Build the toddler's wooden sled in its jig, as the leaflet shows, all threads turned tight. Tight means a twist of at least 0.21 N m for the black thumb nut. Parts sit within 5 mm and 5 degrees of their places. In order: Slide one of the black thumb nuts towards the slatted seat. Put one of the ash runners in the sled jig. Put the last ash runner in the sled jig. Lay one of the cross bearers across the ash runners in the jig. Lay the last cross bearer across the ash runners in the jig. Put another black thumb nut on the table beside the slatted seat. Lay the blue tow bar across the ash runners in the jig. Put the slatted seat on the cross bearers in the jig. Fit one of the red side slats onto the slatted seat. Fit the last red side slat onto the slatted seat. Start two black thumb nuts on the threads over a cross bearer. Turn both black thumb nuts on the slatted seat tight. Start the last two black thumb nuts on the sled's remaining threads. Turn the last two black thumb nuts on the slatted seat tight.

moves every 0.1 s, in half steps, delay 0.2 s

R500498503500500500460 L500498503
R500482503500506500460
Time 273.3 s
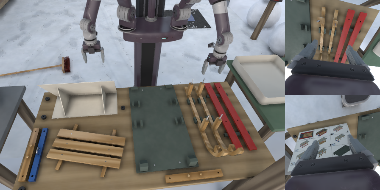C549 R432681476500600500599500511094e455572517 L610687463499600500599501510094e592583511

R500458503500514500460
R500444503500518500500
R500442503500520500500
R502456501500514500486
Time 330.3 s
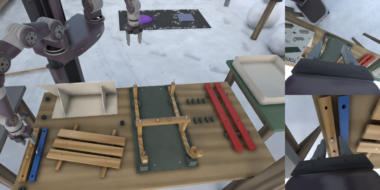C549 R352740369501600501599499514043e359617390 L490667506501600500594500535064e454555531

hold
hold
R498512499
R498524496
R500532497500500503500
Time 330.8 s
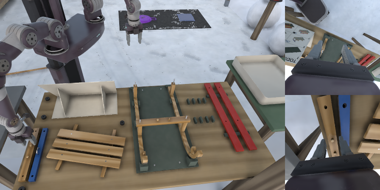C549 R352741368501600500599499514043e359618390 L490667507500600500594500535064e454555531

R498534499
R500528500
R500518500
R500508503
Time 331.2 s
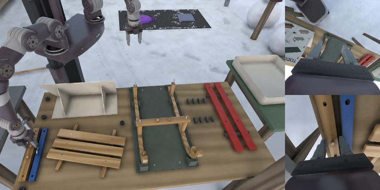C549 R351748368499600501599500514043e360626390 L490667506501600500594500535064e454555531

hold
hold
R500498500500500500460
R500498500500500500460
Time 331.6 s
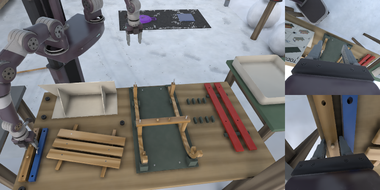C549 R351750368499600501599501514043e360627390 L490667507501600500594500535064e454555531

R500498503498500499461
R500498503
R500498503500500500500
hold
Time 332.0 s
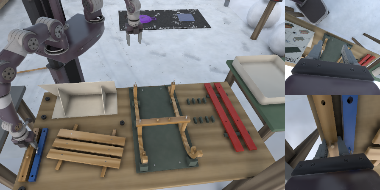C549 R351750368500600501599500514033e360627390 L490667506501600500594500535064e454555531

hold
R500472500
R500444500
R502416501
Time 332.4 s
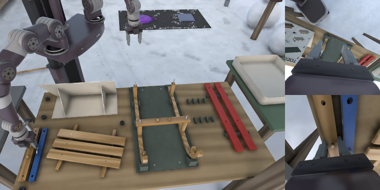C549 R351750368500600501599500514033e360625390 L490667506501600500594500535064e454555531

R505396504
R508386506
R511386506
R515386510
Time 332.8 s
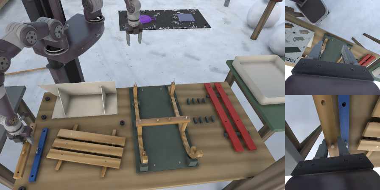C549 R352731368499600500599501514033e361606391 L490667507501600500594500535064e454555531

R520390513
R526390516501494498500
R532394521501488498500
R544398525500484500500
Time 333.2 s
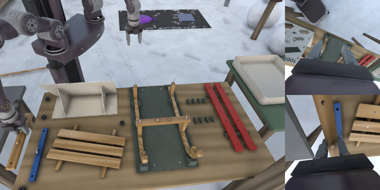C549 R355708370499600500599501514033e365584398 L490667506501600500594500535064e454555531

R555404531500480500500
R567420538501476498500
R578434544501474498500
R588454550501474498500
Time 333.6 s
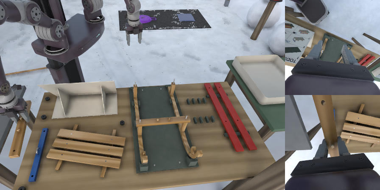C549 R365687375499600500596501527033e375567409 L490667507501600500594500535064e454555531

R596470556501472498500
R598480557501470498500
R598482557501470498500
R598484557501470498500e556476532
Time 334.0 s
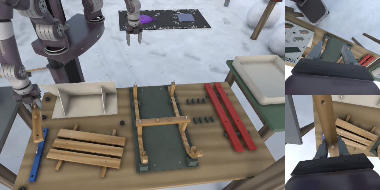C549 R384679386499600500589501546033e387558417 L490667506501600500594500535064e454555531

R598484560502470497500e556478529 Le504500498
R596486559501470496500
R597486562500468497500
R595488563501468498500
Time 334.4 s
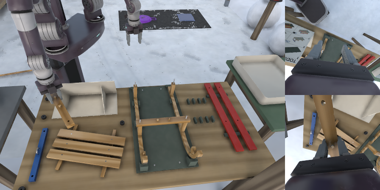C549 R402676396499600500579501562033e396555422 L490667506500600500594500535064e454555531

R597488564501468498500
R595488563502468497500
R595488563502468497500
R593492564502468497500
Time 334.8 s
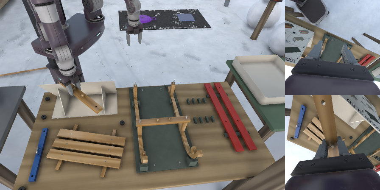C549 R422674408499600500562501578033e408553431 L490667507501600500594500535064e454555531

R591494565501468498500
R594494565500468497500
R597494564502470497500
R597494564502470497500
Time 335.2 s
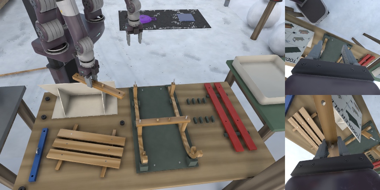C549 R441673421499600500542501591033e418553440 L490667507501600500594500535064e454555531

R595496563501470498500
R595498560501472498500
R596500559502472497500
R595502558501474496500
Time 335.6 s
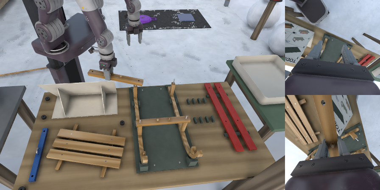C549 R464672436498600500518501598033e431557449 L490667507500600500594500535064e454555531

R598504557500474497500
R598504557501476498500
R597506554501478498500
R599514553501482498500
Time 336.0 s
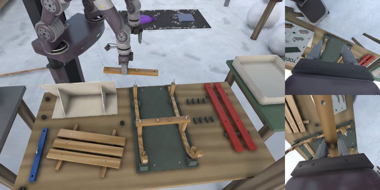C549 R484673448499600500500500600033e442564456 L490667507501600500594500535064e454555531

R594526552501488496500
R589542548501494496500
R580558544
R564576535
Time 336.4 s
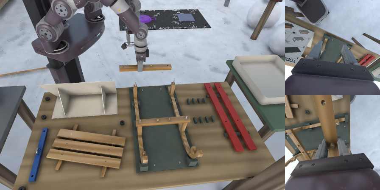C549 R505678459499600500488500599033e454578461 L491667507501600500594500535064e454555531

R546588526
R526584516
R512572507
R503550502
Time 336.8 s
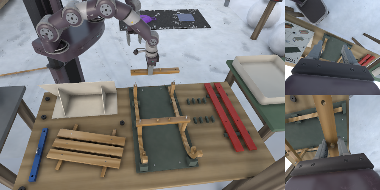C549 R517695465499600500488500599033e463597464 L491667507500600500594500535064e454555531

R499528502
R499510502
hold
R498498499
